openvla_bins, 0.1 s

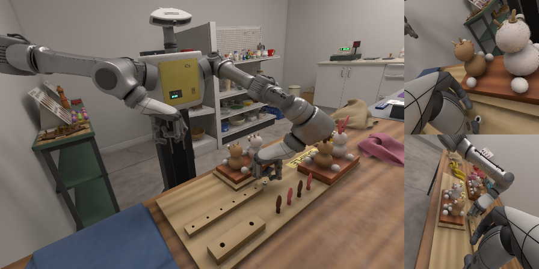R -93 24 565, 10 91 39, 99 -11 2, 9, tips 17 32 122, 18 69 124, 7 47 80, -11 43 71. L 210 149 637, 3 91 41, 99 4 -14, 11, tips 16 -31 122, 18 -70 123, 7 -47 80, -11 -43 71. Base. Camera 441, -9 -91 -39

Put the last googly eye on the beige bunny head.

128 128 128 128 128 128 22 128 128 128 128 128 128 128 128 128 128 128 128 128 130 129 128 128 128 29 128 128 128 128 128 128 128 128 128 128 128 128 128 128 128
